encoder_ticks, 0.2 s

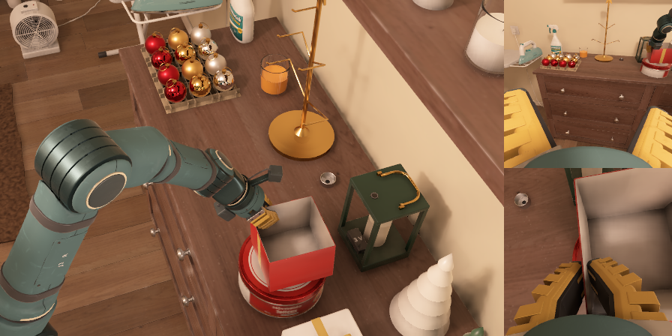R joints 63 4 -3 120 100 -25 95, 199 -674 1025, -7 -58 -81, -100 5 5, 0. L joints 3 23 -2 117 76 68 32, 510 52 1148, 15 -98 -12, -98 -13 -14, 87. Torso joints 106. Camera -456 -356 2030, 59 -25 -77, -36 -93 3
2761,2093,2019,3409,3183,1769,3128,0,2082,2312,2020,3378,2914,2823,2415,87,106

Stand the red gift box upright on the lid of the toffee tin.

2768,2085,2016,3415,3223,1803,3101,0,2082,2312,2020,3378,2914,2822,2415,87,106
